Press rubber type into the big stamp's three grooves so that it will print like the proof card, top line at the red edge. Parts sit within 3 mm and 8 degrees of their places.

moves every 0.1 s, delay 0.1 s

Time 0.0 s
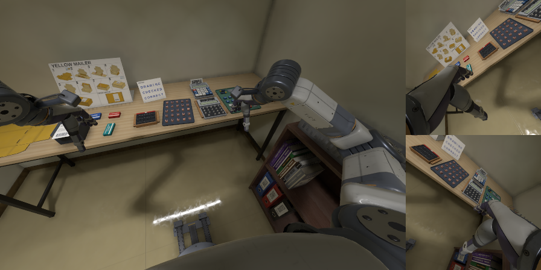C547 R536586353500600500474500597096t515488623i521606624m504606625r487607622l472604602e612576305 L406580326500600500525500403096t515512623i521394624m504394625r487393622l472396602e364571247

hold
Rm500498500
Ri498500500m500481499r500489501l500498501
Ri496500500m500456485r500458494l502476507
Ri495500500m502444462r502436467l506446496
Rm502457456r503448447l507438468
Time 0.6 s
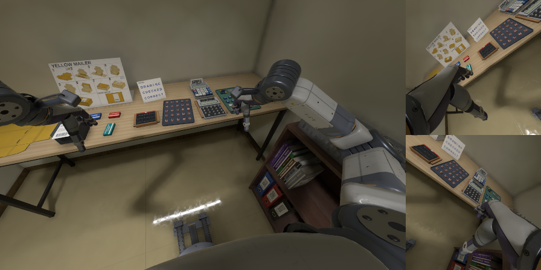C547 R536586353500600500474500597081t515488623i518606624m504563610r488564615l474579609e612576305 L406580326500600500525500403096t515512623i521394624m504394625r487393622l472396602e364571247

Ri498500500m502481468r502475456l504461454
Rl502488462
Rm500499494
Rm500500495r500501495l501500494
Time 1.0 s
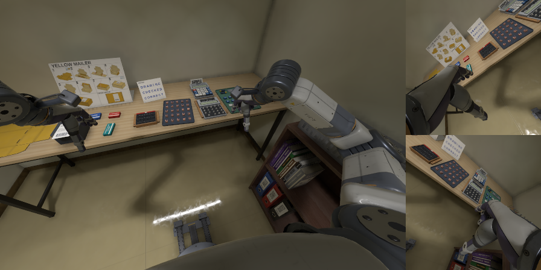C547 R536586353500600500474500597071t515488623i516605624m506543578r490539571l479539562e612576305 L406580326500600500525500403096t515512623i521394624m504394625r487393622l472396602e364571247

Rl500500498 B502500504
B508500515
B516500529
B525500544
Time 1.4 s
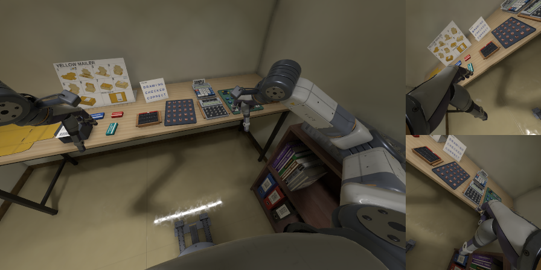C547 R536586353500600500474500597072t515488623i516605624m506544574r490540567l478539560e612576306 L406580326500600501525501403096t515512623i521394624m504394625r487393622l472396602e364571248

B532500555
B537498564
B540495570
B542493574
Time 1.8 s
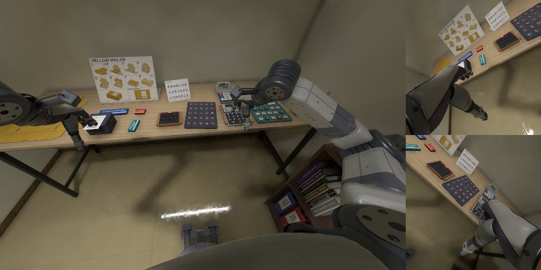C547 R536586353500600500474500597072t515488623i516605624m506544574r490540567l478539560e612576305 L406580326500600500525500403096t515512623i521394624m504394625r487393622l472396602e364571247

B542492574
B540490571
B535488565
B529488556
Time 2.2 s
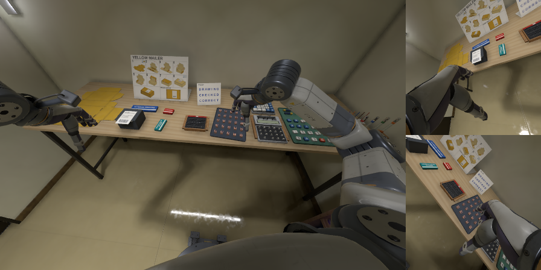C547 R536586353500600500474500597072t515488623i516605624m506544574r490540567l478539560e613576304 L406580326500600500525500403096t515512623i521394624m504394625r487393622l472396602e365571246

B522490543
B515493530
B508496516
hold
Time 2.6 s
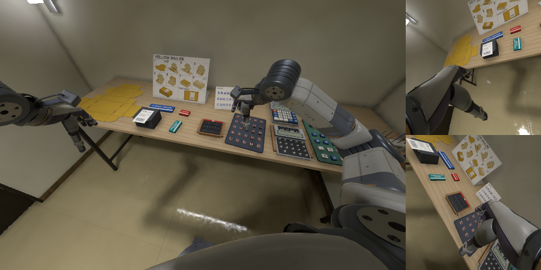C547 R536586353500600500474500597072t515488623i516605624m506544574r490540567l478539560e612576304 L406580326500600500525500403096t515512623i521394624m504394625r487393622l472396602e364571246

hold
hold
hold
hold
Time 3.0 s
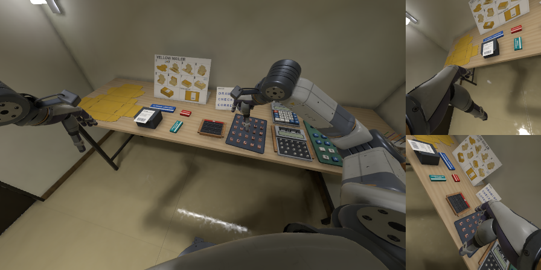C547 R536586353500600500474500597072t515488623i516605624m506544574r490540567l478539560e612576305 L406580326500600500525500403096t515512623i521394624m504394625r487393622l472396602e364571247

R503507509500507500500t500506502i499494502
R507513518500514500500t500512501i499489501
R508516522500517500500i500488501
R507516522500517500500t500511500i500489500
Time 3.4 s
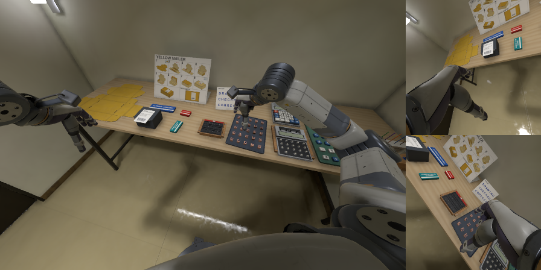C547 R538590359500600500490500599056t515498625i515595626m506544574r490540567l478539560e610578306 L406580326500600500525500403096t515512623i521394624m504394625r487393622l472396602e364571247

R507516522500518500500t500510500i500489500
R507516522500518499500t500513500i500488500
R507516522500518499500t500512500i500488500
R507516522501517500500t500511500i500488500e490503507
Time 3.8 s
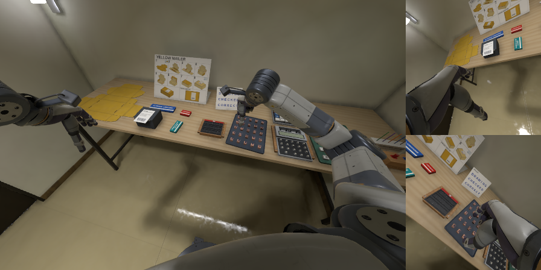C547 R541598369500600499519501598033t515513624i515579625m506544574r490540567l478539560e606581309 L406580326500600500525500403096t515512623i521394624m504394625r487393622l472396602e364571247

R508516522501517500500t500510500i500493500e493498507
R508515522500517500500t500508500i500495500e492494509
R507515522500518500500t500501499i500495499r500500499e491494510
R507514521501517500500t501513497i502481496m500500498r500500497l501500498e491495509
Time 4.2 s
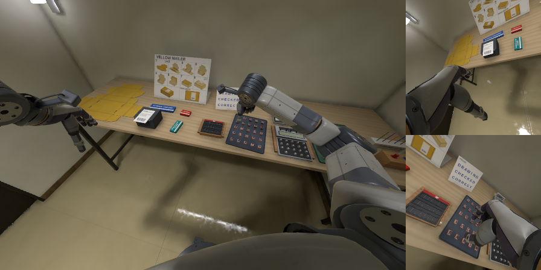C547 R544604377500600499540501592022t515521624i515573625m506543574r490540567l478539560e602580312 L406580326500600500525500403096t515512623i521394624m504394625r487393622l472396602e364571247

R505509513501510499500t500504499i500494499m501500500r500500499l501500500e494496506
Rt501518496i502485496m500500498r500500498l500500498
R500500500500500500500t499495502i498509502m500500501r500500501l500500501
Ri499509502
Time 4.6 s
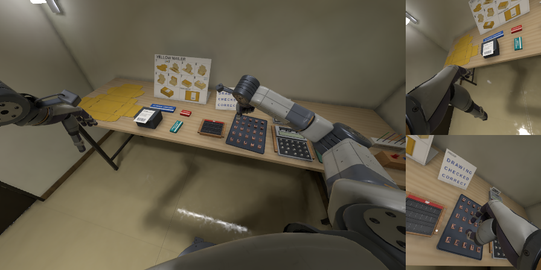C547 R545606380500600500548500588004t516533622i517560623m506543573r490540565l479539558e601579314 L406580326500600500525500403096t515512623i521394624m504394625r487393622l472396602e364571247

hold
hold
Rt500499500
hold
R501502502
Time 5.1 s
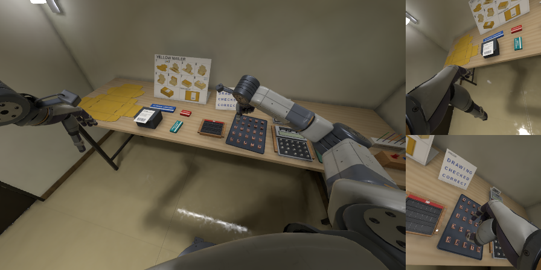C547 R545606380500600500548500588019t515523625i515571625m506543574r490540566l479539560e601579314 L406580326500600500525500403096t515512623i521394624m504394625r487393622l472396602e364571247

R507511511
R513522521
R518530528
R520532531
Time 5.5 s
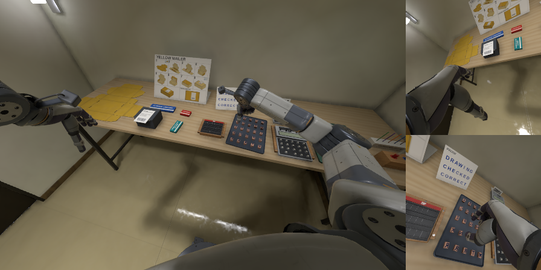C547 R550614388500600500548500588019t515523625i515571625m506543574r490540566l479539560e601580313 L406580326500600500525500403096t515512623i521394624m504394625r487393622l472396602e364571247

R521534532
R521533533
R520532531501499500500
R517529527
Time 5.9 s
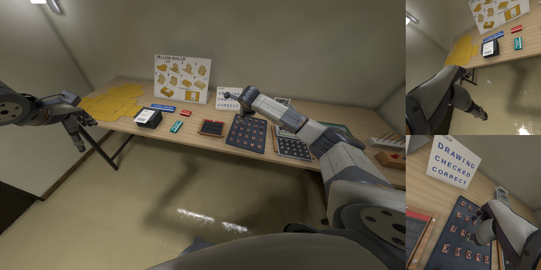C547 R559628401500600499548501588019t515523625i515571625m506543574r490540566l479539560e599583314 L406580326500600500525500403096t515512623i521394624m504394625r487393622l472396602e364571247

R513522520
R508514513
R503506506
hold
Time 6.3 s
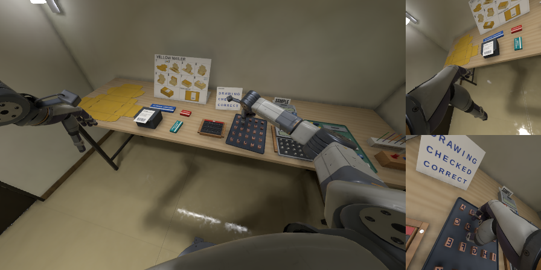C547 R563634407500600500547500588019t515523625i515571625m506543574r490540566l479539560e596585315 L406580326500600500525500403096t515512623i521394624m504394625r487393622l472396602e364571247

hold
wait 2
R501506501t501506500i500495500
R502512501
R501513500t500506500i500495500
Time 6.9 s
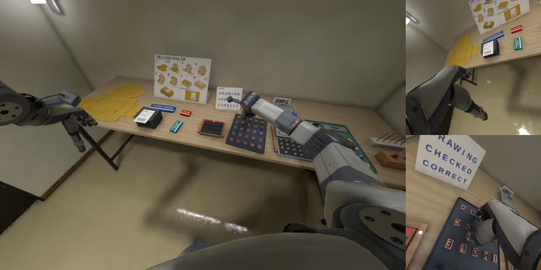C547 R563637407500600500547500588014t515527625i515568626m506543574r490540566l479539560e596585315 L406580326500600500525500403096t515512623i521394624m504394625r487393622l472396602e364571247

R500509500t500505500i500495500
Rt500504500i500495500
Rt500504500i500495500
R500500500t499505500i500494500
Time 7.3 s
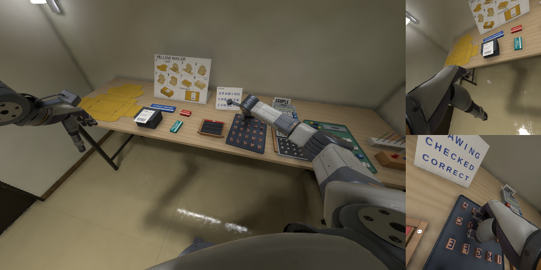C547 R563639407500600500547500588007t515531625i515563626m506543574r490540566l479539560e596586314 L406580326500600500525500403096t515512623i521394624m504394625r487393622l472396602e364571247

Rt500501499i500498499
Rt501507497i501492497m500500499r500500499l500500499
R500499500t501514495i502487495m500500497r500500497l501500497
R500490500t502518494i503484494
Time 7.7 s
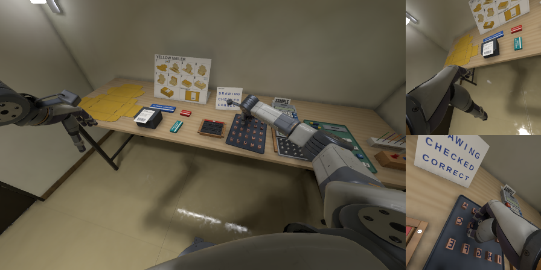C547 R563639407500600500547500588005t515532624i516561625m506544573r490540565l479539559e596586314 L406580326500600500525500403096t515512623i521394624m504394625r487393622l472396602e364571247

R498481499500499500500m500500497r500500497
R489474498500498500500m500500497r500500497l501500498
R477473496500496500500m500500497l501500498
R465479493500494500500m500500497r500500497l500500498
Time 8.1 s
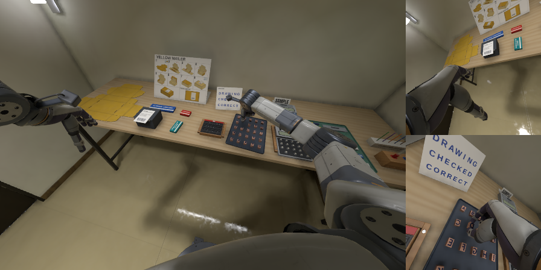C547 R558630407500600500545500589004t515533624i516561625m506544569r490540561l479539555e596583316 L406580326500600500525500403096t515512623i521394624m504394625r487393622l472396602e364571247

R457487492499492500500m500500497r500500497l500500498e486503507
R454495491499491500500
R454499491500491500500m500500497r500501497l500501498
R457504492500492500500
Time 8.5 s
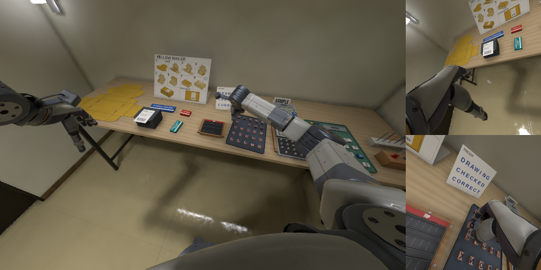C547 R540626403500600500533500594004t515533624i516561625m506544566r490540558l479540553e590584319 L406580326500600500525500403096t515512623i521394624m504394625r487393622l472396602e364571247

R461507493500493500500
R471509494500495500500m500501498r500501499l500501499
R481509496500497500500
R492506498
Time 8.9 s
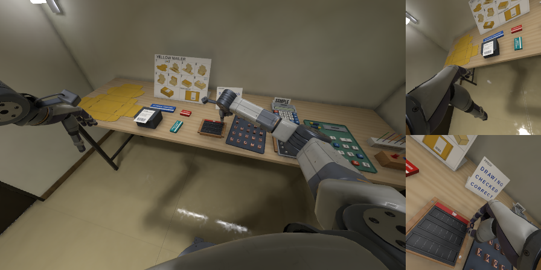C547 R527629401500600500526500597004t515533624i516561625m507545563r490541557l478541552e584586321 L406580326500600500525500403096t515512623i521394624m504394625r487393622l472396602e364571247

Rr499501499l500501499
hold
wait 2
R500504500
R500508499
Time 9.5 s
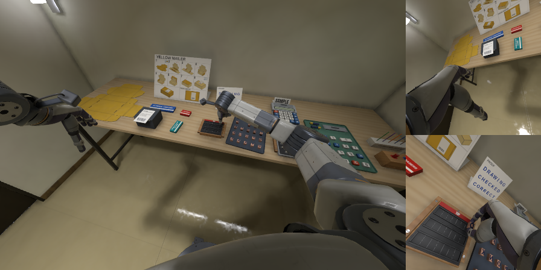C547 R527630400500600500526500597004t515533624i516561625m507545563r490542556l478542551e583587321 L406580326500600500525500403096t515512623i521394624m504394625r487393622l472396602e364571247

R500509499
R500506499
R500503500
hold
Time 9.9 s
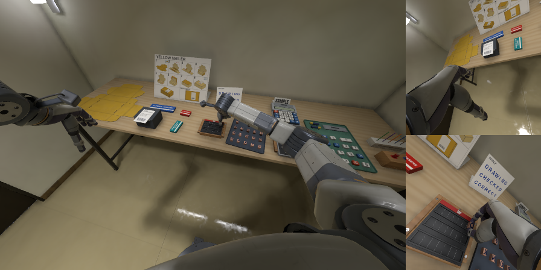C547 R527633400500600500526500597004t515533624i516561625m507545563r490542556l478542551e583588320 L406580326500600500525500403096t515512623i521394624m504394625r487393622l472396602e364571247

hold
R501501500t502512496i501488496r500501500
Rt501504499i501496499
Rt500499500i500501500r500499500
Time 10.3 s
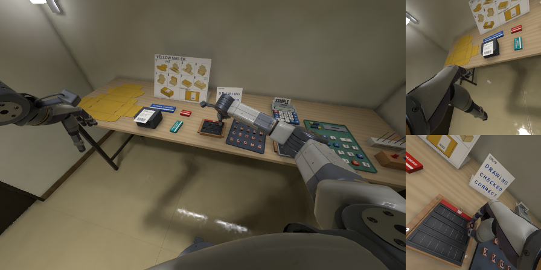C547 R527633400500600500526500597005t516533624i516561625m507545563r490543556l478542551e583588320 L406580326500600500525500403096t515512623i521394624m504394625r487393622l472396602e364571247

Rt499497500i500503500r500499500
R500499500t500497500i500504500
R500497500
R500492500t500498500m500500501r500500501l500500501
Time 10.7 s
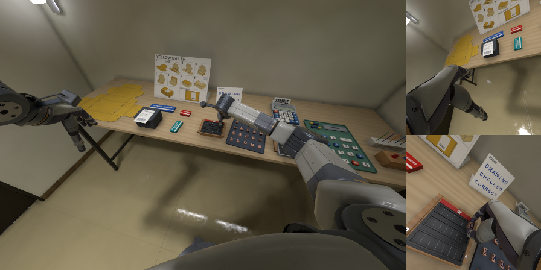C547 R527633400500600500526500597010t515530624i516564625m507545563r490542556l478542551e583588320 L406580326500600500525500403096t515512623i521394624m504394625r487393622l472396602e364571247

R500489498t500498500m500499505r500500503l500498504
R499490490i499501500m500498507r500499503l500499503
R498494483m500498508r500499507l501499504
R498499485t500499500i499501500m500498504
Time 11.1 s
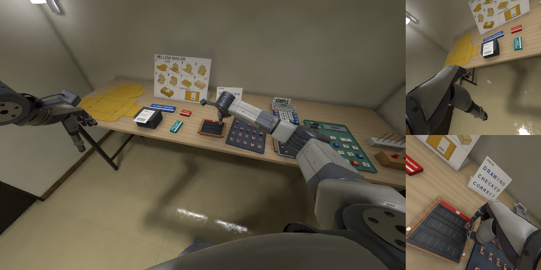C547 R527629397500600500526500597012t515528624i516566625m507543569r490541559l478541554e585587320 L406580326500600500525500403096t515512623i521394624m504394625r487393622l472396602e364571247

R499505493m500500502l501498504
R499513498m500501502r500500502
R500518500m500501502r500500502l501499503e498510496
R500516499
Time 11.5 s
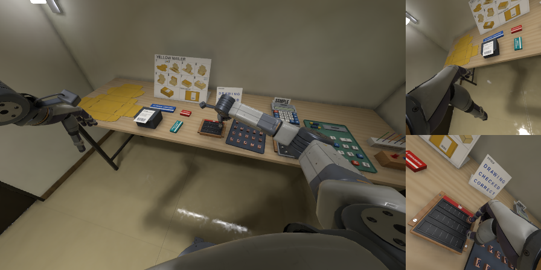C547 R526631395500600501526499597012t515527624i515566625m507543572r490540564l479539558e586588319 L406580326500600500525500403096t515512623i521394624m504394625r487393622l472396602e364571247

Rm500501502
Ri500502501
hold
Ri500503502
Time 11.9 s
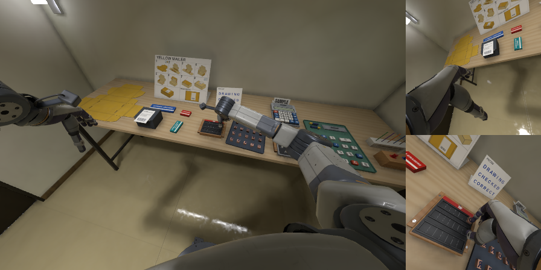C547 R526631396500600503526497596012t515527624i515565624m507544574r490540566l479539559e586589319 L406580326500600501525501403096t515512623i521394624m504394625r487393622l472396602e364571247

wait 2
Ri500504502
R500513499t500495500i500509501
R500501499i500510501
R501489498i500511501
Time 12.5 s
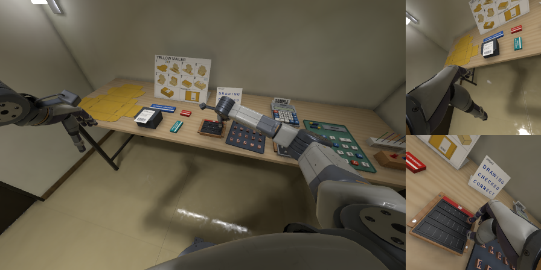C547 R526631395500600502526498596015t515525624i515566625m507544575r490541566l479539559e586589320 L406580326500600501525501403096t515512623i521394624m504394625r487393622l472396602e364571248

R506485493
R512488484i500499500
R519499474i500496499
R522508469i500495499
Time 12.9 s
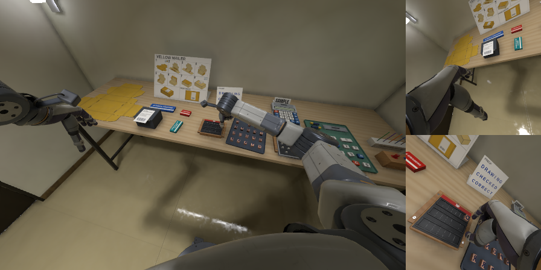C547 R530627390500600500526500597022t515522624i515575626m507544575r490541566l479539559e593587316 L406580326500600500525500403096t515512623i521394624m504394625r487393622l472396602e364571247

R523514468499499500500
R521516471
R515514479
R509511486
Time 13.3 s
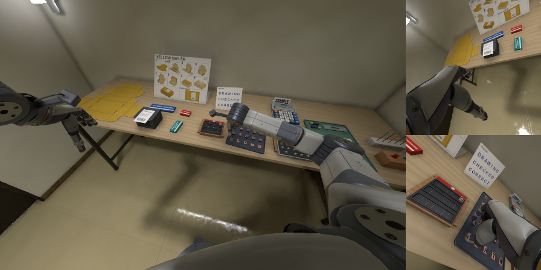C547 R539633376500600500525500597020t515522624i515571625m507544575r490541566l479539559e604587308 L406580326500600500525500403096t515512623i521394624m504394625r487393622l472396602e364571247

R504506494
hold
hold
hold
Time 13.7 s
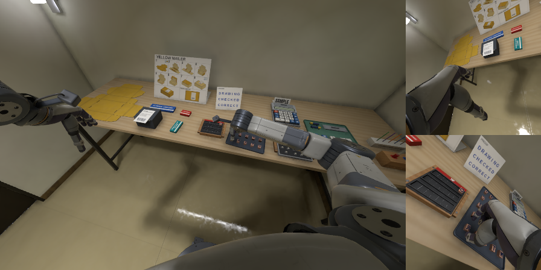C547 R540635375500600500525500597020t515522624i515571625m507544575r490541566l479539559e605587307 L406580326500600500525500403096t515512623i521394624m504394625r487393622l472396602e364571247

hold
R500506499t500504500i500496500
R500512499500501500500
R500513499i500496500
R500509500t500503500i500495500
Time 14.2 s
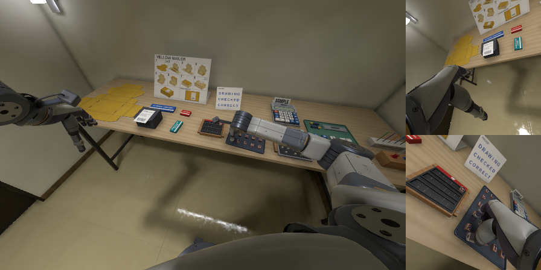C547 R540637375500600500526500597015t515525624i515568625m507544575r490541566l479539559e605588306 L406580326500600500525500403096t515512623i521394624m504394625r487393622l472396602e364571247

R500505500t500503500
Rt500503500i500495500
Rt500503500i500495500
Rt500504500i501495500
